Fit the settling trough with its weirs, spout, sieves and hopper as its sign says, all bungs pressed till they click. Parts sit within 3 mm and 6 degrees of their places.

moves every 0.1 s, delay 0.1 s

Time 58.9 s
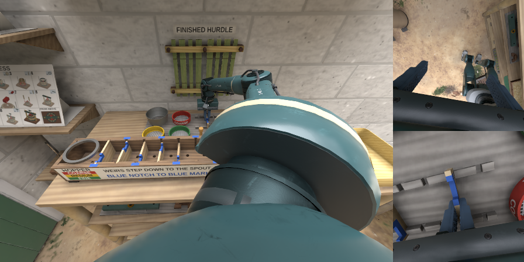C542 R514627418500600500400500495007e548548355 L391523201500600500550500587110e415502139 E441542

R500448499500502500500
R498443493500510499500
R496447485500520499500
R494461474500533500500
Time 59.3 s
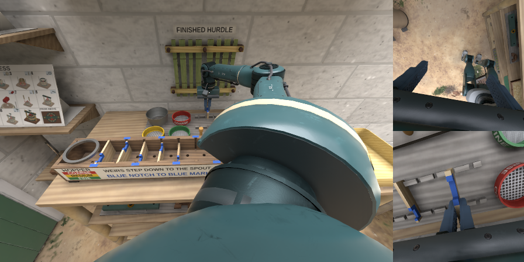C542 R513605416500600500400500505007e555542353 L391523201500600500550500587110e415502139 E441542

R492476466500544500500
R491489462500548500500
R491497460500550500500
R491500460500550500500
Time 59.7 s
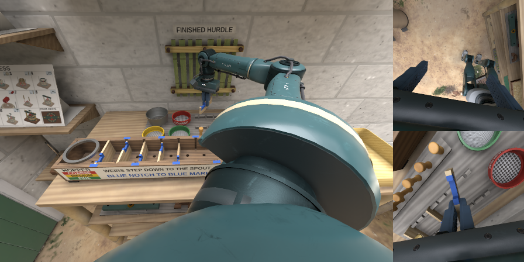C542 R510596401501600501423500564007e564540348 L391523201500600500550500587110e415502139 E441542

R491501460500550501500
R491501460500550501500
R491500460499550501500e512500493
R490500461499551500500e509502494
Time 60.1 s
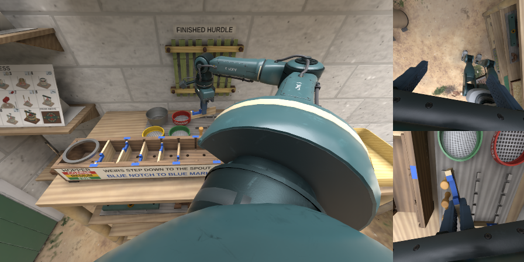C542 R506596384500600500486500599007e570538344 L391523201500600500550500587110e415502139 E441542

R490500461500551500500
R491500461500550500500
R492500461500550500500
R491501461500551500500
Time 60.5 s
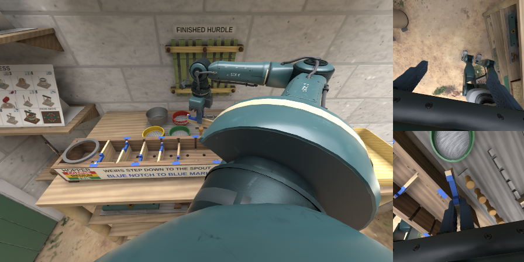C542 R503596367500600500557500582007e573537342 L391523201500600500550500587110e415502139 E441542

R491502461500550500500
R491507463500547500500
R492512467501542500500
R495516477500530500500
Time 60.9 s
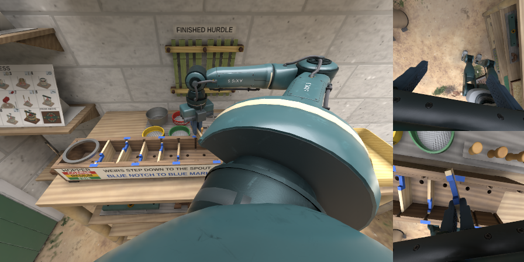C542 R499597353500600500594500533007e573537342 L391523201500600500550500587110e415502139 E441542

R498516488500516501500e500503501
R499510496500506501500
R500503500500502500500
hold
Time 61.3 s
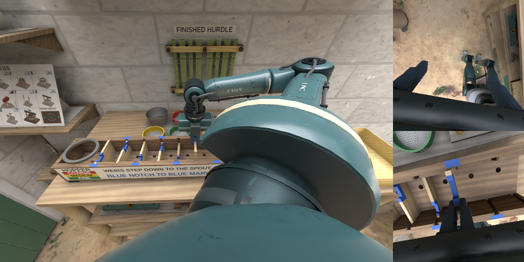C542 R498603346499600501600501505007e572538343 L391523201500600500550500587110e415502139 E441542

R500500500
hold
R501502499
R502504498500500501500
R502507498
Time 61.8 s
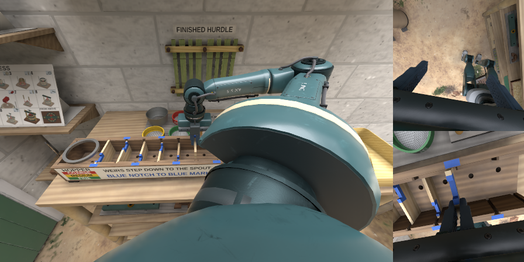C542 R498603346500600500600500504007e572538343 L391523201500600500550500587110e415502139 E441542

R502511499
R501518500
R500524500
R500533500
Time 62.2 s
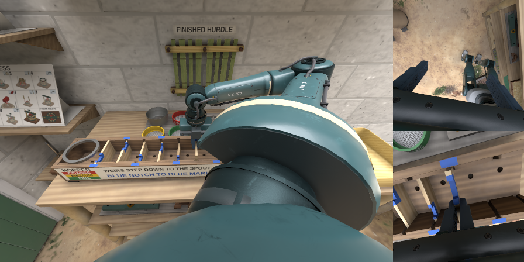C542 R499608345499600500600501504007e572537343 L391523201500600500550500587110e415502139 E441542

R500538500
R500532499
R500521500
R500510500
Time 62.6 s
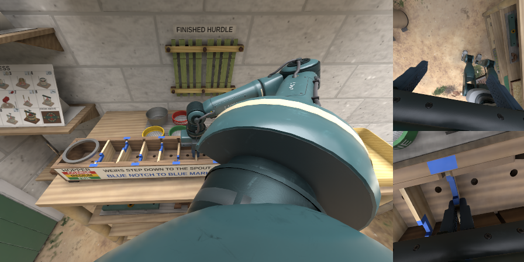C542 R499623345499600500600501504007e568539345 L391523201500600500550500587110e415502139 E441542

hold
hold
hold
R500501501
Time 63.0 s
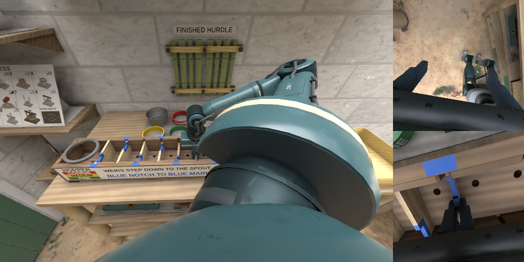C542 R499624346499600500600501504007e568539346 L391523201500600500550500587110e415502139 E441542

hold
hold
hold
R500500500
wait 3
R500500500500500500514
hold
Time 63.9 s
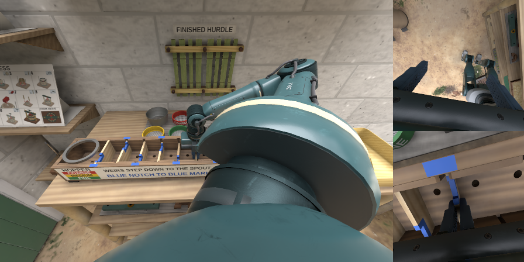C542 R499624346499600500600501504008e568539346 L391523201500600500550500587110e415502139 E441542

hold
hold
R500498500
R500491500
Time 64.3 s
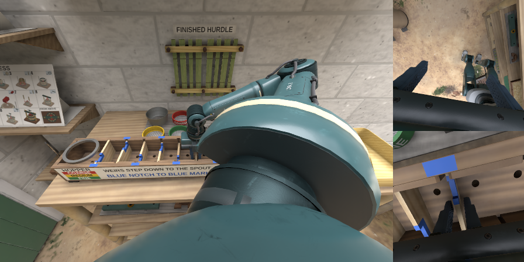C542 R499624346499600500600501504021e568539346 L391523201500600500550500587110e415502139 E441542

R500481500
R500464500
R502453502
R509457512
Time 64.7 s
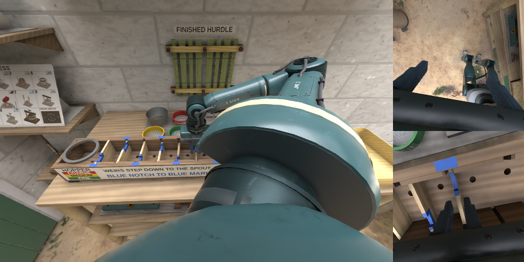C542 R499610346498600501600502504021e572537343 L391523201500600500550500587110e415502139 E441542

R517469525499500500509
R528481541e518496483
R536490551500500499500
R540497554
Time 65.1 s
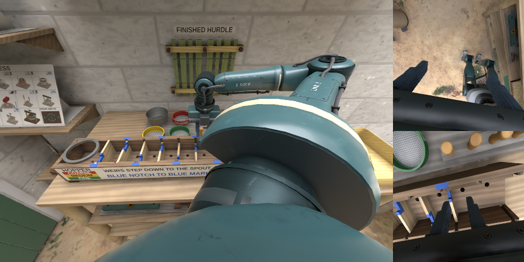C542 R510601362498600500600502504030e580535336 L391524201500600500550500586110e415502139 E441542

R541500555
R540500556e503501497
R540500556e497503503
R540501555500500499500e492505509
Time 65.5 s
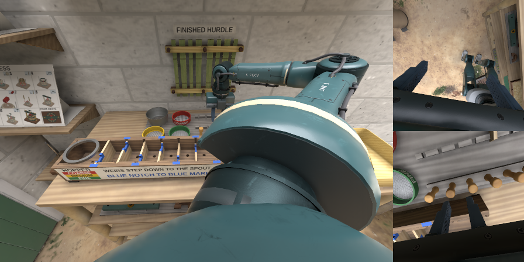C542 R527600386498600500600502504030e581534334 L391523201500600500550500587110e415502139 E441542

R539503554
R537511554
R536522550
R528537540501499499500
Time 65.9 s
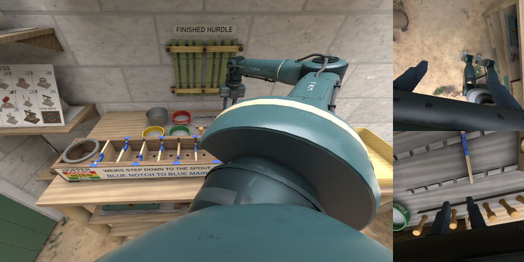C542 R542603406499600499600501504030e577536339 L391523201500600500550500587110e415502139 E441542

R519546528
R510540515
R504528506
R500514501
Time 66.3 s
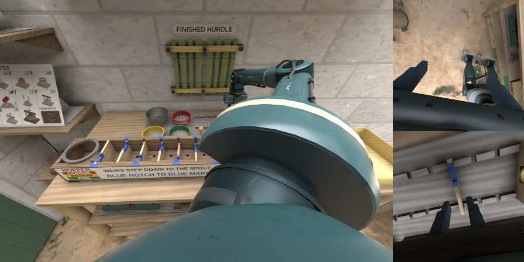C542 R549620416499600500600501504030e567540347 L391523201500600500550500587110e415502139 E441542

R499505500
hold
hold
hold
R500501499
